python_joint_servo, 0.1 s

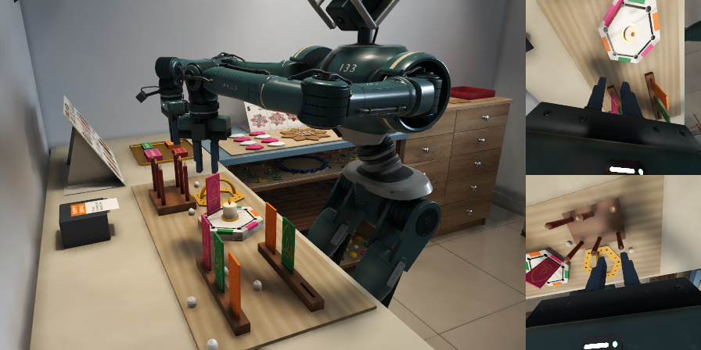R joints 92 52 -86 93 -88 96 -138, 492 -276 973, -1 0 -100, -1 -100 0, 25. L joints 94 19 -86 84 93 -95 -60, 493 47 981, 0 0 -100, -81 58 0, 26. Torso joints 366. Base. Camera 754 944 1294, -39 -86 -34, -91 41 -1
right.servo_j([1.608, 0.901, -1.500, 1.630, -1.540, 1.676, -2.403])
right.gripper.move(0.025)
left.servo_j([1.636, 0.327, -1.509, 1.462, 1.618, -1.659, -1.051])
left.gripper.move(0.026)
torso.move(0.366)
base.move(0.000, 0.000, 0.000)

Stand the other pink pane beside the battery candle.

left.servo_j([1.639, 0.390, -1.505, 1.450, 1.615, -1.679, -0.961])
